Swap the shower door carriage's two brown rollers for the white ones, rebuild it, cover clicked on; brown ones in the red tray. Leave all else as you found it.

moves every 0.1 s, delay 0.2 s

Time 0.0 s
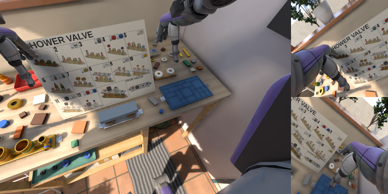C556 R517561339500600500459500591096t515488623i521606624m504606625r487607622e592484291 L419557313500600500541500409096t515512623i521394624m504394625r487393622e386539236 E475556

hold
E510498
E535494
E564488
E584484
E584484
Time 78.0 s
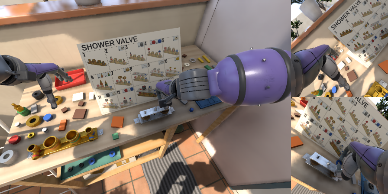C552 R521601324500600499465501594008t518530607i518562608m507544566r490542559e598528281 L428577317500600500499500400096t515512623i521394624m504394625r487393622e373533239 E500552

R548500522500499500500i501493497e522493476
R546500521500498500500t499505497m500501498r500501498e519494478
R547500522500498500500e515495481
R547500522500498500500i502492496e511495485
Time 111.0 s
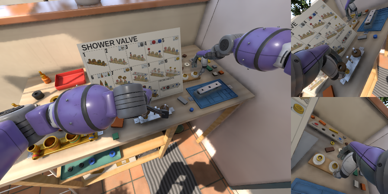C552 R571606381500600500479500598050t515515624i524579626m506580625r490540566e588535288 L498600314500600500481500402035t515479624i524429625m506429625r490458558e419569282 E500552

L450489494500497500500e454485477
L446494493499498500500
L447495493499498500500
L446495493500498500500
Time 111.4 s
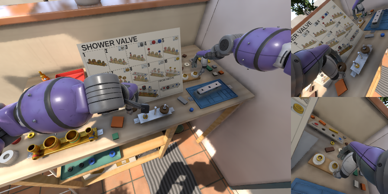C552 R571606381500600499479500598050t515515624i524579626m506580625r490540566e588535288 L481594312500600501484501401035t515479624i524429625m506429625r490458556e401563273 E500552

L446495493500498500500
L445496495500498500500
L447497498500498500500
L446497502500497500500
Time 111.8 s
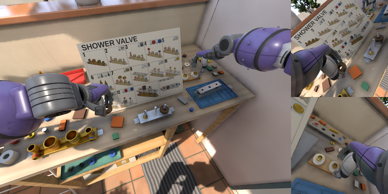C552 R571606381500600500479500598050t515515624i524579626m506580625r490540566e588535288 L457591309500600500487500401035t515479624i524429625m506429625r490457556e381550254 E500552

L447498508
L449499516499498500500
L453501524500497500500
L457502533500497500500
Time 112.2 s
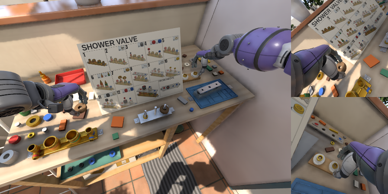C552 R571606381500600500479500598050t515515624i524579626m506580625r490540566e588535288 L434591312500600500489500401035t515479624i524429625m506429625r490457556e373535237 E500552

L463503539500498501500
L467503544500498501500e505513520
L469504546501498500500
L470503547501497500500
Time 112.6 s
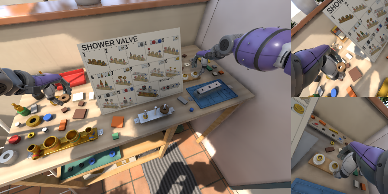C552 R571606381500600500479500598050t515515624i524579626m506580625r490540566e588535288 L415592329500600499493499400035t515479624i524429625m506429625r490457556e374536241 E500552

L471504545
L471504545500498501500
L472505545500497501500
L472505546501497501500
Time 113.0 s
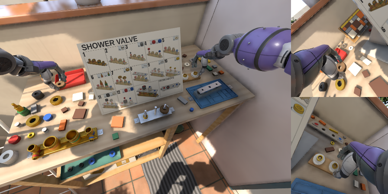C552 R571606381500600500479500598050t515515624i524579626m506580625r490540566e588534288 L402593349501600499497499400035t515479624i524429625m506429625r490457556e379544253 E500552

L473510544501498501500
L475519541501498501500
L482525529501498501500
L491527515
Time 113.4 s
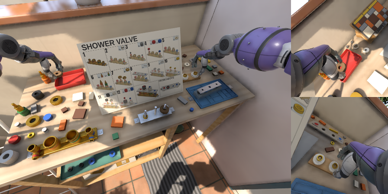C552 R571606381500600500479500598050t515515624i524579626m506580625r490540566e588534288 L390598368501600499500499400035t515479624i524429625m506429625r490457556e390549270 E500552

L498521504
L500510500
hold
hold
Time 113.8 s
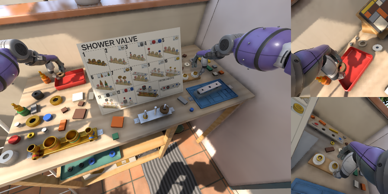C552 R571606381500600500479500598050t515515624i524579626m506580625r490540566e588534288 L387606372501600500501500400035t515479624i524429625m506429625r490457556e395552274 E500552

hold
hold
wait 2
L502507500
L503514500500501500500
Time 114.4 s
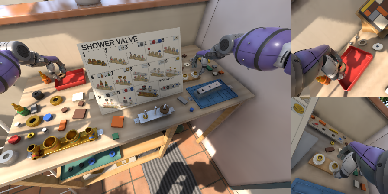C552 R571606381500600499479500598050t515515624i524579626m506580625r490540566e588534288 L387606372500600500501500400035t515479624i524429625m506429625r490457556e395552274 E500552

L502517500
L500515500
L500514500
L500513500
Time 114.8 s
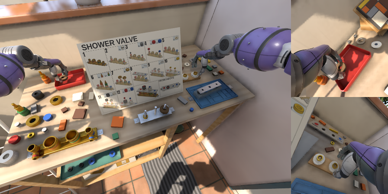C552 R571606381500600499479500598050t515515624i524579626m506580625r490540566e588534288 L388612372500600500500500400035t515479624i524429625m506429625r490457556e397554275 E500552

L500508500
hold
hold
hold
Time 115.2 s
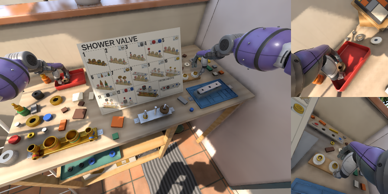C552 R571606381500600499479500598050t515515624i524579626m506580625r490540566e588534288 L388616372500600500500500400035t515479624i524429625m506429625r490457556e399556276 E500552

Lt501491498i500504499m500504499
L500500500500501500500t501500500i500501500m500501500
Lt500501500i500499500m500499500
L500498500500500500500t500501500i500498500m500498500
L500489500t500501500i500497500m500497500
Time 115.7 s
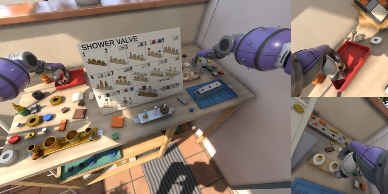C552 R571606381500600500479500598050t515515624i524579626m506580625r490540566e588534288 L388616372500600500499500400037t516480624i524429625m506428625r490457556e399556276 E500552

L500477500t500502500i500497500m500497500e491488497
L500468499t500506500i500493500m500494500r500501504
L503466495m500494500r500502506
L511466484500501500500r500502507
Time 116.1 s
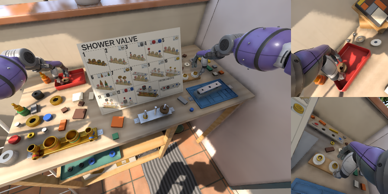C552 R571606381500600500479500598050t515515624i524579626m506580625r490540566e588535288 L388609372500600500500500400042t516482624i524426625m506425625r490457556e395552274 E500552

L518468471500502500500r500501505
L523479462r500500504
L527489456499502499500
L529496455
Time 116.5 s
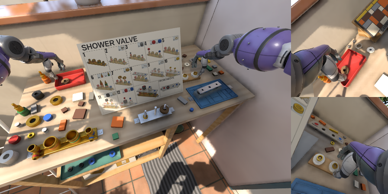C552 R571606381500600499479500598050t515515624i524579626m506580625r490540566e588535288 L394595363499600501498501400052t516487624i524420625m506420625r490460564e384547262 E500552

L530496454499502499500
L529496455499502499500
L530497454499502499500t499500500
L530497455499502499500
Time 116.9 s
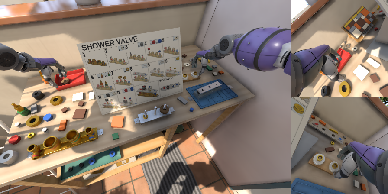C552 R571606381500600499479500598050t515515624i524579626m506580625r490540566e588535288 L406593343499600501496501400052t516487624i524420625m506420625r490459566e376542247 E500552

L529497456499502499500
L533497457499502499500
L536497461499502500500
L541498468499502500500
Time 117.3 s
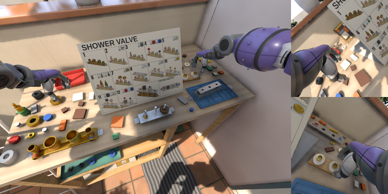C552 R571606381500600499479500598050t515515624i524579626m506580625r490540566e588535288 L418591324500600501493501400052t515487624i524420625m506420625r490459566e373534237 E500552

L546499475499502499500e503511513
L549501485499502499500
L553501492500502500500
L553503499500502500500
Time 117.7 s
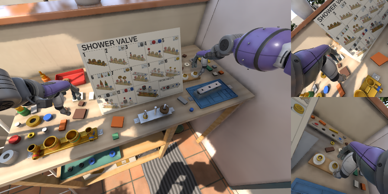C552 R571606381500600499479500598050t515515624i524579626m506580625r490540566e588535288 L437590311500600500491500400052t515487624i524420625m506420625r490459566e375539242 E500552

L553503505499502500500
L552503508499502500500
L552503510500502500500e543528546
L553504510e546522543
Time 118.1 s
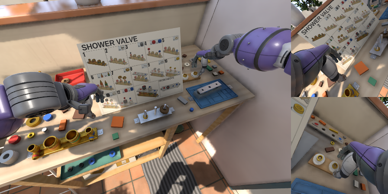C552 R571606381500600500479500598050t515515624i524579626m506580625r490540566e588535288 L460591311500600500488500401052t515487624i524420625m506420625r490459566e389556263 E500552

L554504510500502500500e550518539
L552504510500502500500e549515532
L552504510501502500500e550512528
L553503510501502500500e550508524
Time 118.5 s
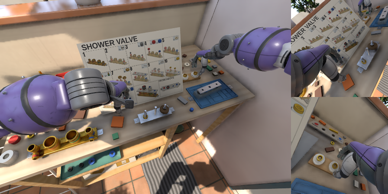C552 R571606381500600500479500598050t515515624i524579626m506580625r490540566e588534288 L485593315500600499485499401052t515487624i524420625m506420625r490459566e409565279 E500552

L552503510e548505520
L552506510500502499500e548503516
L550509510
L537514507
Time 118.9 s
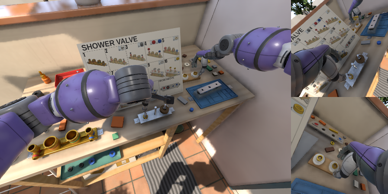C552 R571606381500600500479500598050t515515624i524579626m506580625r490540566e588535288 L506595319499600500483500401052t515487624i524420625m506420625r490459566e432567288 E500552

L523521504501501500500
L510526502
L502527500500501499500
L499525500
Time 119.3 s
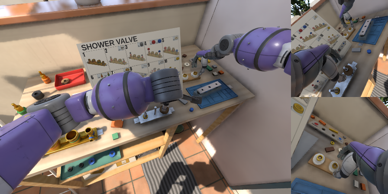C552 R571606381500600500479500598050t515515624i524579626m506580625r490540566e588535288 L520602321499600500481500402052t515487624i524420625m506420625r490459566e442570288 E500552

L499522500e496506495
L500512500
hold
hold
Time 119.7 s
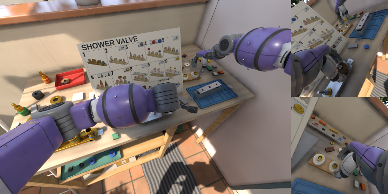C552 R571606381500600500479500598050t515515624i524579626m506580625r490540566e588535288 L520612321500600500481500402052t515487624i524420625m506420625r490459566e441573286 E500552

L500500500
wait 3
Lt500495500i500505500m500505500
hold
Lt500495500i500505500m500505500
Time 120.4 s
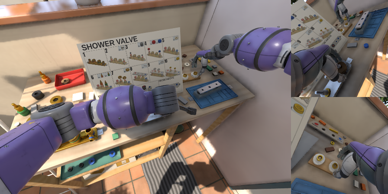C552 R571606381500600499479500598050t515515624i524579626m506580625r490540566e588535288 L520612321500600500481500402051t515486624i524421625m506420625r490459566e441573286 E500552

Lt500496500i500505500m500505500
Lt500496500i500505500m500505500
Lt500496500i500505500m500505500
Lt500501500i500502500m500505500
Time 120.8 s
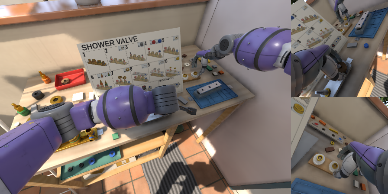C552 R571606381500600499479500598050t515515624i524579626m506580625r490540566e588535288 L520612321500600500481500402039t515481624i524428625m506427625r490459566e441573286 E500552

Lt500496499m500501499
Lt501489498i499504499m500504498r500500498
Lt501482496i499507498m500506497r500500497
L500495500i499508498m500508498
L500486500t501483497i499509498r500500497
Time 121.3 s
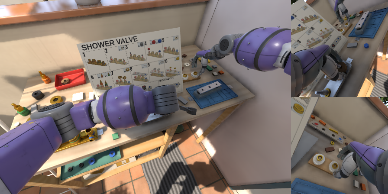C552 R571606381500600500479500598050t515515624i524579626m506580625r490540566e588535288 L520612321500600500481500402036t515480624i524429625m506429625r490459565e441573286 E500552

L500478500m500509498r500500497
L500476500
L497475500r500499497
L492475498
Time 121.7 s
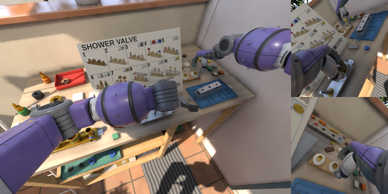C552 R571606381500600500479500598050t515515624i524579626m506580625r490540566e588535288 L520604322500600500481500402035t515479624i524429625m506429625r490459560e441571288 E500552

L480478497500499500500e484490504
L465485494500498500500t502483496r500499497e469493498
L453491491e458496490
L448494490500499501500e452497484
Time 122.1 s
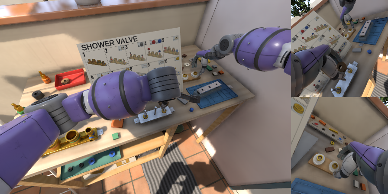C552 R571606381500600499479500598050t515515624i524579626m506580625r490540566e588534288 L514596320500600500482500402035t515479624i524430625m506429625r490458558e434567289 E500552

L447496490499498501500e451496480
L447497489499498500500e450493477
L448498489499498500500e450490473
L447497490e450486468
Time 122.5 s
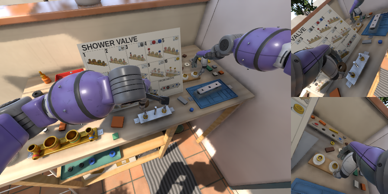C552 R571606381500600500479500598050t515515624i524579626m506580625r490540566e588535288 L492593316500600500484500401035t515479624i524429625m506429625r490458556e412566281 E500552

L447497490500498500500e451481464
L448497490500498500500
L447497490500498501500
L447497492
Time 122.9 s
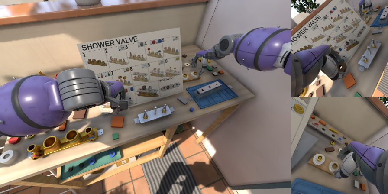C552 R571606381500600499479500598050t515515624i524579626m506580625r490540566e588535288 L469592312500600500487500401035t515479624i524429625m506429625r490458556e391557265 E500552

L446498495499498500500
L446498499499498500500
L448498507500498500500
L449499516500498500500
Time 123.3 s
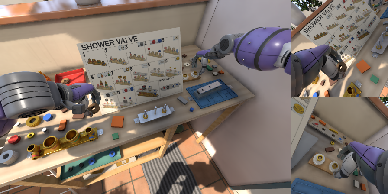C552 R571606381500600500479500598050t515515624i524579626m506580625r490540566e588534288 L446591309500600500489500401035t515479624i524429625m506429625r490458556e376542245 E500552

L455501526500498500500
L463502535500498500500
L469503543500498500500
L476504548500498500500e508517525
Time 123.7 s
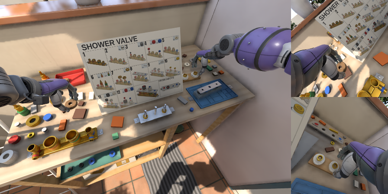C552 R571606381500600500479500598050t515515624i524579626m506580625r490540566e588534288 L425590318500600500492500400035t515479624i524429625m506429625r490458556e373535238 E500552

L481504549501498501500
L482504550501498501500
L482504550
L482503551500498500500
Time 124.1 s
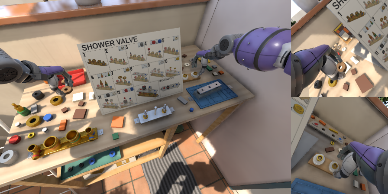C552 R571606381500600500479500598050t515515624i524579626m506580625r490540566e588535288 L415593339500600500495500400035t515479624i524429625m506429625r490458556e378544250 E500552

L483504549501498501500
L482505550501498501500
L483510548501498501500
L486519543501498501500
